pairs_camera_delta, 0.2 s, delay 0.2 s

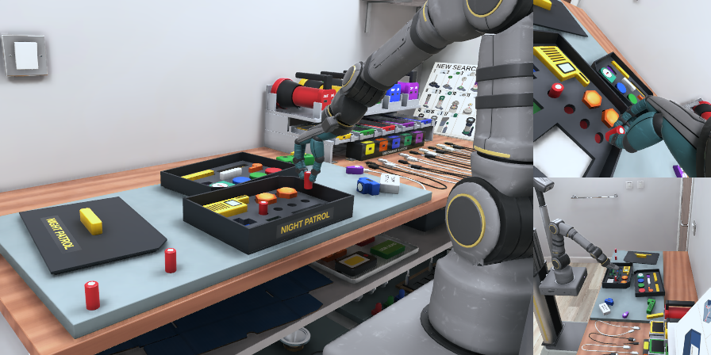R 83 -5 963, -4 96 29, -68 -24 70, 9, tips 13 29 105, 17 51 105, 3 50 105. Base. Camera 360, 4 -96 -29

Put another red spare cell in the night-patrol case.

position x=-5 y=+20 z=+4 rotation rx=+0.0 ry=-0.2 rz=+0.1 grip=-9 thumb thumb_x=+0 thumb_y=+7 thumb_z=-3 index index_x=+0 index_y=-5 index_z=-2 middle middle_x=+0 middle_y=-4 middle_z=-2 | base forward=+0 left=+0 turn_left=+0.0
